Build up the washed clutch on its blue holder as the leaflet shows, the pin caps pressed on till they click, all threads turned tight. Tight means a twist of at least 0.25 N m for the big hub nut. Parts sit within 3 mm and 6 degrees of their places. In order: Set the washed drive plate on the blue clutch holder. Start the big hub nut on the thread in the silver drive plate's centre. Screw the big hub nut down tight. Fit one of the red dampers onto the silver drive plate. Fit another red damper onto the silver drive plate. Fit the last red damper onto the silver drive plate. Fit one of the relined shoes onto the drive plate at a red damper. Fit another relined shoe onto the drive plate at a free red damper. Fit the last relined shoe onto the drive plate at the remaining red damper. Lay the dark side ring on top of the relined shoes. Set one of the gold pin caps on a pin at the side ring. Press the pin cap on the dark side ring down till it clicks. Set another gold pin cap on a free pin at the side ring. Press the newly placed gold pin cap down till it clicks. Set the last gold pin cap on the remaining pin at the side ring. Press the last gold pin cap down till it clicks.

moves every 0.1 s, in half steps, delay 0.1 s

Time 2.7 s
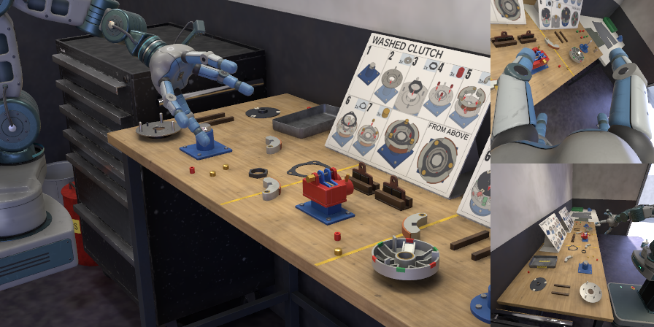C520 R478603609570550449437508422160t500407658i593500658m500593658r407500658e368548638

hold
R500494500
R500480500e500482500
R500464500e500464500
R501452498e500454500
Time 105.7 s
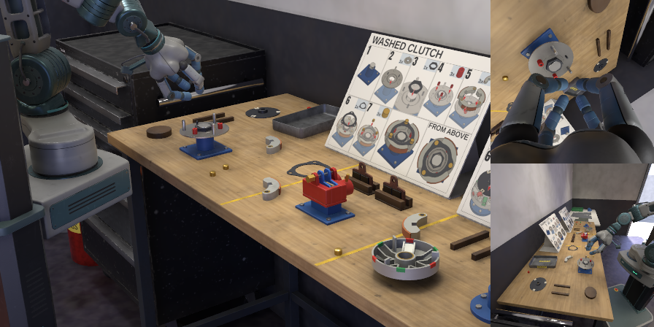C520 R458620709544576548555435553028t500476658i523500657m500523657r477500657e369534676

B511500468
R503502502 B518499452
R504500500500502500500 B524499441
B527499435
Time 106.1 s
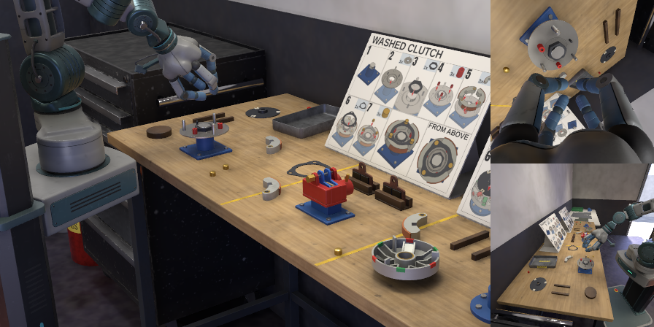C520 R469619705549576543560435546028t500476658i523500657m500523657r477500657e377534682

B528498432
B528498431
B526498437
B523499446
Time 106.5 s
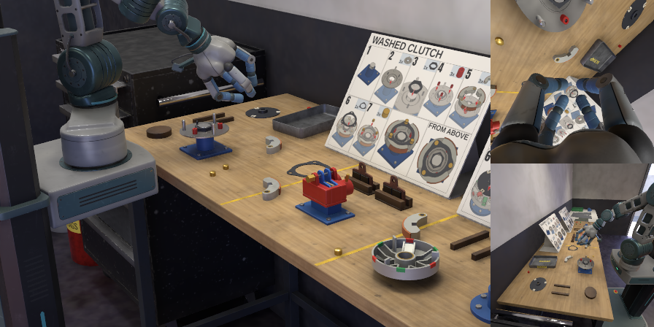C520 R492619695557576532568435532028t500476658i523500657m500523657r477500657e396534692

B518499458
R498500499 B512500472
B506500487
R497500501
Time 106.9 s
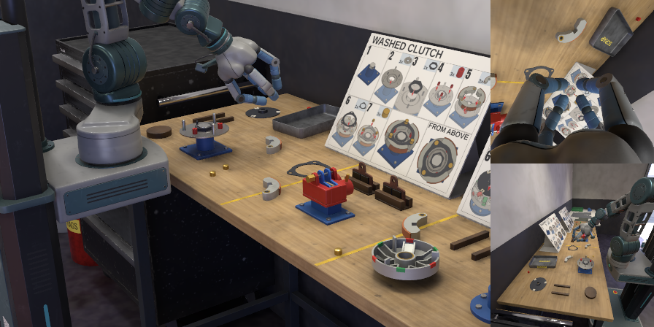C520 R504619688560576525572435524028t500476658i523500657m500523657r477500657e411534697

hold
hold
R500500500
hold
hold
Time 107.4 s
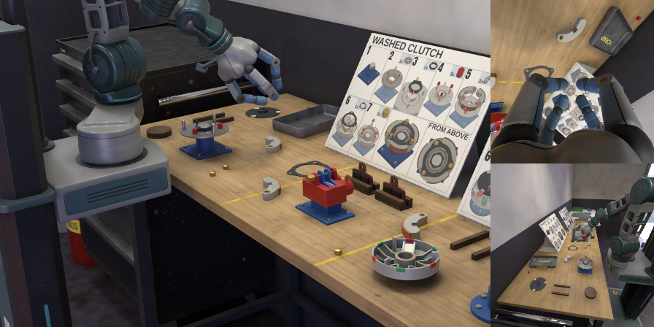C520 R504619689560576525572435524028t500476658i523500657m500523657r477500657e410534697

R504478516497496501500
R513460538494488499500
R524458574496478491500
R533470605501470482500
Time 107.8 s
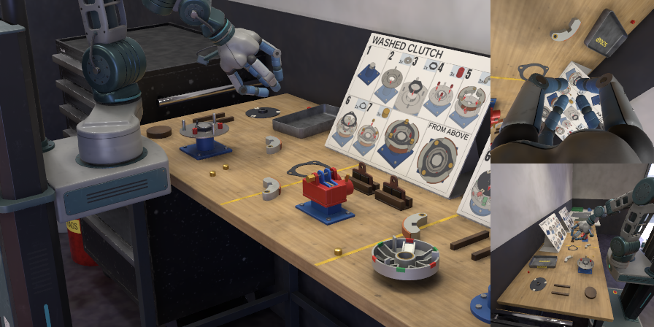C520 R506613697560575528568434532028t500476658i523500657m500523657r477500657e407535697

R537484622505466475500
R537490626509466473500
R539496627507468476500
R541502628502470478500
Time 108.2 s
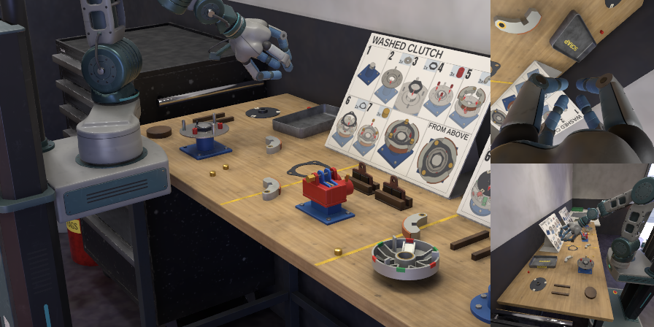C520 R514610723563563546547423543028t500476658i523500657m500523657r477500657e413534693

R540508630499470478500
R538510629495472481500
R540516630484474491500e565520531
R539522627471474502500
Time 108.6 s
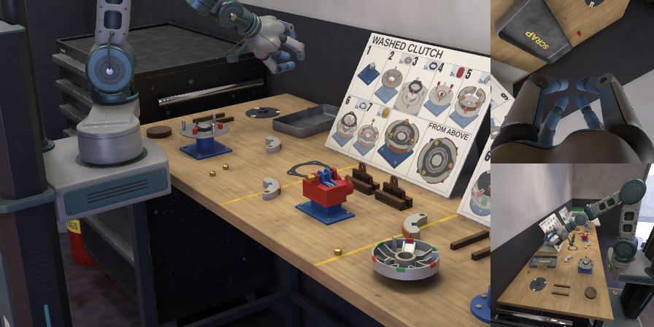C520 R522612747560558555529420553028t500476658i523500657m500523657r477500657e424535694

R529534617454474519500
R526544599439476533500
R522552578435480543500
R516558563439482545500
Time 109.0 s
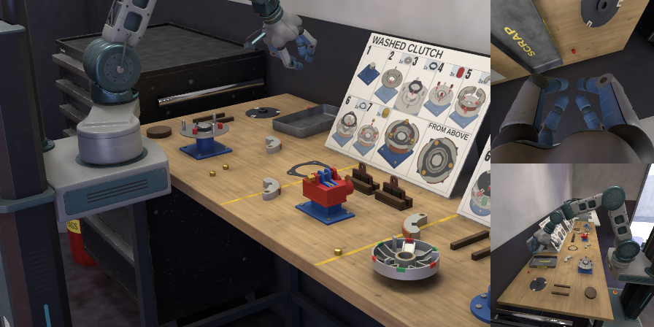C520 R527621770539584538528450582028t500476658i523500657m500523657r477500657e441541707

R516566551448486541500
R518576545459490534500
R516582540469492528500
R514576531480494518500
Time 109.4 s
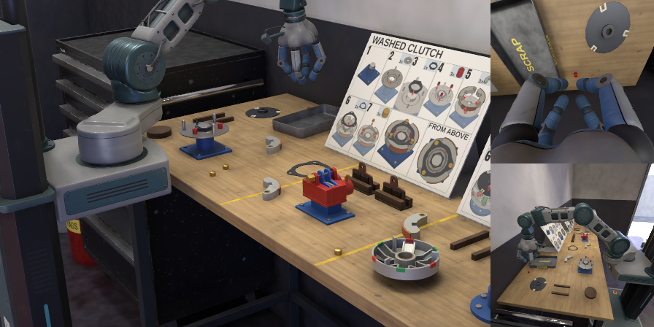C520 R530638780508600504528494596028t500476658i523500657m500523657r477500657e472566729

R513564521489496510500
R505536512
hold
hold
